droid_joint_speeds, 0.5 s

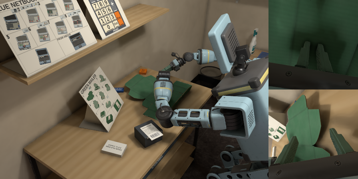R joints 112 45 -80 83 105 -32 22, 711 -167 82, 56 68 -47, 27 -69 -67, 70. L joints 106 19 -65 87 72 -95 -27, 577 45 17, 9 -20 -98, -100 -3 -8, 16. Torso joints 295. Base. Camera -165 1331 1075, 51 -66 -55, -80 -60 -2

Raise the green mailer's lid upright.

[-0.22, -0.57, 0.47, -1.03, 0.55, -0.41, -0.91, 0.36, 0.00, 0.00, 0.00, 0.00, 0.00, 0.00, 0.00, 0.85, 0.000, 0.000, 0.000, 0.000]
